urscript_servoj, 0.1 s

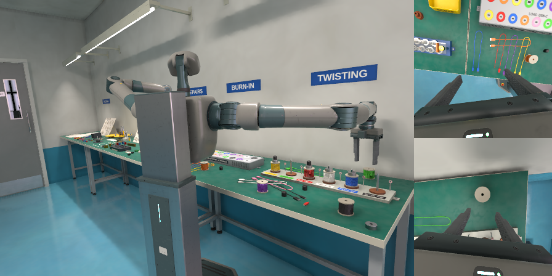R joints 76 78 -74 70 -94 88 -160, 529 -745 105, 5 -2 -100, -49 -87 -1, 74. L joints -9 118 16 120 117 -80 34, 430 446 284, 0 0 -100, 0 -100 0, 128. Torso joints 665. Base. Camera -865 -707 456, 83 53 -16, 53 -84 -6
servoj([1.3305, 1.3673, -1.2970, 1.2133, -1.6402, 1.5327, -2.7858]) # right
rq_move(108) # right
servoj([-0.1598, 2.0669, 0.2751, 2.1010, 2.0414, -1.4019, 0.6006]) # left
rq_move(0) # left
set_torso([0.665])
set_base([0.000, 0.000, 0.0000])

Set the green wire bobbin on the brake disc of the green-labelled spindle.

servoj([1.3275, 1.2414, -1.2875, 1.0001, -1.6846, 1.4888, -2.9118]) # right
servoj([-0.1611, 2.0639, 0.2721, 2.1051, 2.0365, -1.3984, 0.6032]) # left
set_torso([0.668])
set_base([0.000, 0.000, -0.0002])
